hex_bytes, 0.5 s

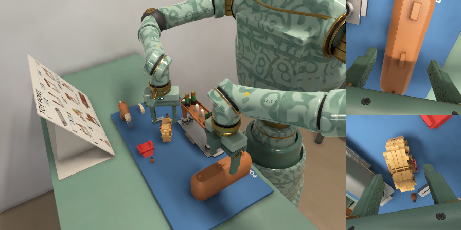R -75 567 654, 0 100 0, -100 0 4, 58. L 94 552 452, 0 100 0, 51 0 -86, 74. Base. Camera 657, -5 64 76, 100 8 0

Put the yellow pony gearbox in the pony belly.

7FF7FDA1480080080079380080080080080080053A800800800
